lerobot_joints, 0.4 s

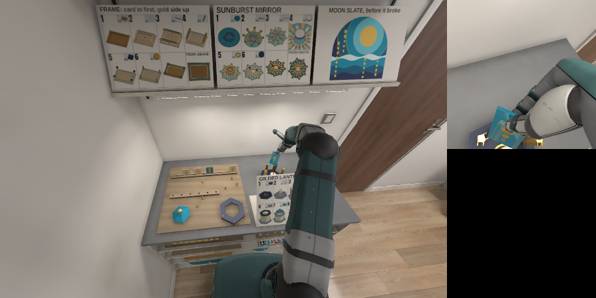R joints 17 49 75 32 39, 712 -164 1036, 0 39 -92, 63 -72 -31, 0, tips 15 40 125, 16 55 126, 7 44 66. Torso joints 748. Base. Camera 24 173 1706, 74 1 -68, 1 -100 0
{"j1.pos": 16.9, "j2.pos": 48.7, "j3.pos": 75.4, "j4.pos": 32.4, "j5.pos": 39.0, "grip.pos": 0, "thumb_x.pos": 14.8, "thumb_y.pos": 40.2, "thumb_z.pos": 125.2, "index_x.pos": 16.1, "index_y.pos": 54.7, "index_z.pos": 126.4, "middle_x.pos": 6.5, "middle_y.pos": 43.7, "middle_z.pos": 66.3, "t1.pos": 748.0, "forward.pos": 0.0, "left.pos": 0.0, "turn_left.pos": 0.0}

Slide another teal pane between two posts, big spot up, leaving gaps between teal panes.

{"j1.pos": 21.4, "j2.pos": 53.3, "j3.pos": 67.1, "j4.pos": 37.9, "j5.pos": 39.3, "grip.pos": 0, "thumb_x.pos": 16.3, "thumb_y.pos": 47.4, "thumb_z.pos": 123.1, "index_x.pos": 17.3, "index_y.pos": 47.0, "index_z.pos": 124.0, "middle_x.pos": 6.5, "middle_y.pos": 43.7, "middle_z.pos": 67.0, "t1.pos": 748.0, "forward.pos": 0.0, "left.pos": 0.0, "turn_left.pos": 0.0}
